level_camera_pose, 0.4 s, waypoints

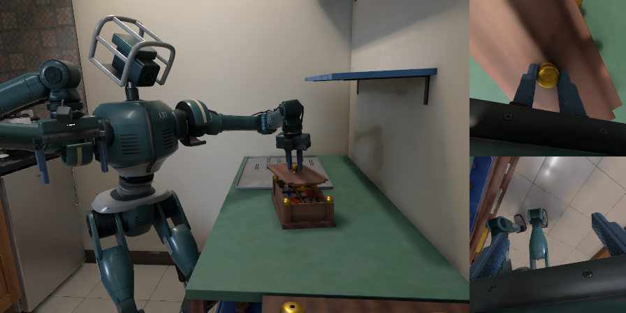R -361 173 691, 0 100 0, -80 0 -60, 110. L 201 296 1115, 9 99 14, 83 1 -56, 27. Base. Camera 443, -1 22 98, 100 5 0
R410543423500600500420500440110 L550574529509599514583501444027 B500500500

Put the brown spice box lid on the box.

L551573515512599512572500431001
